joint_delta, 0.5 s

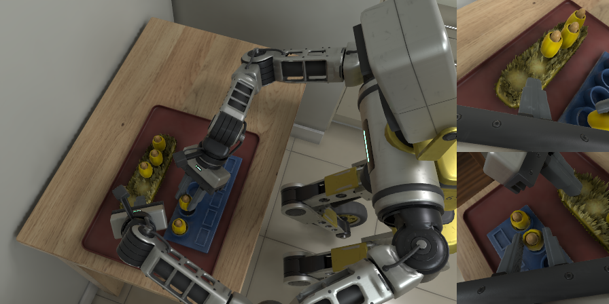R joints 70 14 -64 99 -125 79 28, 493 72 842, 41 45 -79, 73 -68 0, 30. L joints 73 29 -64 65 -78 66 -49, 602 74 823, 18 -70 -69, -97 -25 0, 0. Torso joints 241. Base. Camera 398 430 1725, 0 -48 -88, -100 -3 2

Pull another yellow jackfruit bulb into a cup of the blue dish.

R485504490502484487502490 L499499498498499501500500
